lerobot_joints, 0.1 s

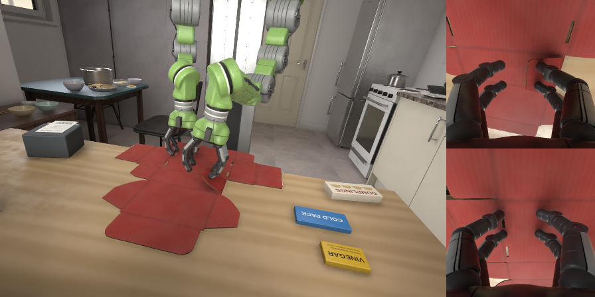R joints -20 -20 58 68 131 133 61, 437 -70 768, 1 0 -100, -1 100 0, 46, tips 18 -31 146, 18 31 147, -18 31 147, -18 -31 147. L joints -13 22 21 63 142 132 58, 575 38 795, 0 -17 -99, -1 99 -17, 45, tips 18 30 147, 18 -31 147, -18 -31 147, -18 31 147. Torso joints 656. Base. Camera 1121 180 1103, -91 -15 -40, -20 98 9
{"right_j1.pos": -19.7, "right_j2.pos": -20.2, "right_j3.pos": 57.7, "right_j4.pos": 68.0, "right_j5.pos": 131.1, "right_j6.pos": 132.8, "right_j7.pos": 60.5, "right_grip.pos": 36, "right_thumb_x.pos": 18.5, "right_thumb_y.pos": -31.1, "right_thumb_z.pos": 146.5, "right_index_x.pos": 18.4, "right_index_y.pos": 30.8, "right_index_z.pos": 146.8, "right_middle_x.pos": -18.4, "right_middle_y.pos": 31.2, "right_middle_z.pos": 146.8, "right_ring_x.pos": -18.4, "right_ring_y.pos": -30.7, "right_ring_z.pos": 146.7, "left_j1.pos": -13.4, "left_j2.pos": 22.3, "left_j3.pos": 21.2, "left_j4.pos": 63.4, "left_j5.pos": 141.6, "left_j6.pos": 131.7, "left_j7.pos": 58.2, "left_grip.pos": 36, "left_thumb_x.pos": 18.4, "left_thumb_y.pos": 29.9, "left_thumb_z.pos": 146.6, "left_index_x.pos": 18.4, "left_index_y.pos": -31.1, "left_index_z.pos": 146.6, "left_middle_x.pos": -18.4, "left_middle_y.pos": -31.1, "left_middle_z.pos": 146.6, "left_ring_x.pos": -18.4, "left_ring_y.pos": 31.3, "left_ring_z.pos": 146.7, "t1.pos": 655.9, "forward.pos": 0.0, "left.pos": 0.0, "turn_left.pos": 0.0}

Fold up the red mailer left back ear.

{"right_j1.pos": -19.8, "right_j2.pos": -20.0, "right_j3.pos": 57.0, "right_j4.pos": 67.7, "right_j5.pos": 131.4, "right_j6.pos": 132.2, "right_j7.pos": 60.9, "right_grip.pos": 39, "right_thumb_x.pos": 18.4, "right_thumb_y.pos": -31.0, "right_thumb_z.pos": 146.5, "right_index_x.pos": 18.4, "right_index_y.pos": 33.2, "right_index_z.pos": 148.2, "right_middle_x.pos": -18.4, "right_middle_y.pos": 31.1, "right_middle_z.pos": 146.9, "right_ring_x.pos": -18.4, "right_ring_y.pos": -31.1, "right_ring_z.pos": 146.9, "left_j1.pos": -13.9, "left_j2.pos": 23.0, "left_j3.pos": 19.0, "left_j4.pos": 62.9, "left_j5.pos": 144.0, "left_j6.pos": 128.1, "left_j7.pos": 60.8, "left_grip.pos": 35, "left_thumb_x.pos": 18.3, "left_thumb_y.pos": 29.8, "left_thumb_z.pos": 146.1, "left_index_x.pos": 18.4, "left_index_y.pos": -31.7, "left_index_z.pos": 146.6, "left_middle_x.pos": -18.4, "left_middle_y.pos": -31.7, "left_middle_z.pos": 146.6, "left_ring_x.pos": -18.4, "left_ring_y.pos": 30.6, "left_ring_z.pos": 146.7, "t1.pos": 655.5, "forward.pos": 0.1, "left.pos": 0.0, "turn_left.pos": 0.0}
